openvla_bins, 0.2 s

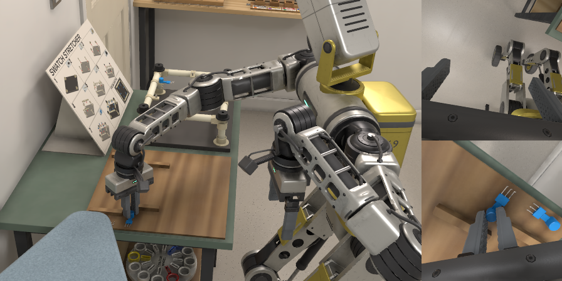R -201 177 1384, -5 85 53, -74 33 -59, 14. L 139 145 1095, -5 85 53, -11 -53 84, 110. Base. Camera 920, 5 -85 -53

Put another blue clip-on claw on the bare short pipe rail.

129 116 122 128 128 128 0 128 128 128 128 128 128 255 128 128 128
